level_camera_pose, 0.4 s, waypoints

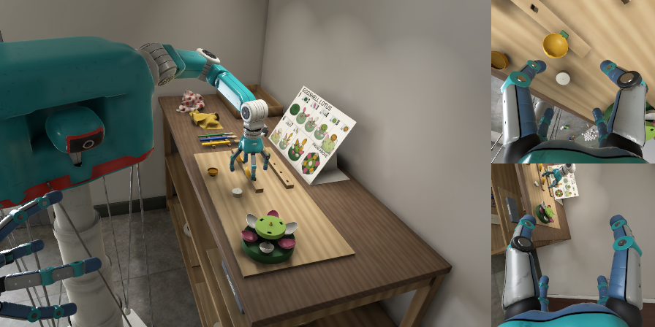R -206 340 323, 63 24 74, 76 -37 -53, 126, tips 0 -73 123, 72 0 123, 0 72 123, -72 0 123. L 62 642 1063, 0 100 -1, 98 0 20, 102, tips 0 58 123, 58 0 123, 0 -58 123, -58 0 124. Base. Camera 769, 4 51 86, 100 -8 0
R448585331563524574576463447126t500500500i500500500m500500500r500500500 L515660516500600499598500520102t500500500i500500500m500500500r500500500 B500500500

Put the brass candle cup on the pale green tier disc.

L487667542500600501600500496103i501500500
